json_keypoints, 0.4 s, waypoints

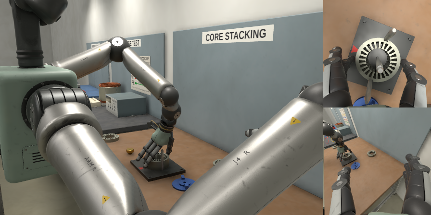R 527 -445 301, 61 72 -33, 75 -66 -4, 126, tips 0 -75 145, 23 74 147, 0 74 147, -23 74 147. L 519 119 54, -7 36 -93, 98 19 0, 110, tips 0 66 145, 23 -86 142, 0 -61 147, -23 -81 144. Base. Camera -36 -800 499, 52 83 -21, 85 -53 -1
{"right": {"points": [453.6, -531.0, 340.1, 471.9, -396.6, 303.6, 581.9, -492.6, 297.7], "thumb": [0.0, -75.3, 145.1], "index": [23.0, 73.6, 146.7], "middle": [0.0, 73.6, 146.7], "ring": [-23.0, 73.6, 146.7]}, "left": {"points": [527.1, 76.0, 165.9, 582.3, 131.8, 54.3, 454.9, 107.1, 54.5], "thumb": [0.0, 66.4, 144.9], "index": [23.0, -86.1, 141.7], "middle": [0.0, -61.1, 147.3], "ring": [-23.0, -81.4, 143.6]}, "base": [0.0, 0.0, 0.000]}

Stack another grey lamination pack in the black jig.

{"right": {"points": [453.7, -531.0, 340.0, 472.1, -396.6, 303.4, 582.1, -492.7, 297.7]}, "left": {"points": [524.8, 80.9, 242.4, 606.7, 108.2, 131.7, 461.4, 110.2, 120.6], "thumb": [0.0, 76.0, 144.8], "index": [23.0, -100.7, 130.3], "middle": [0.0, -73.0, 146.3], "ring": [-23.0, -101.6, 130.1]}, "base": [-0.1, 0.1, 0.000]}
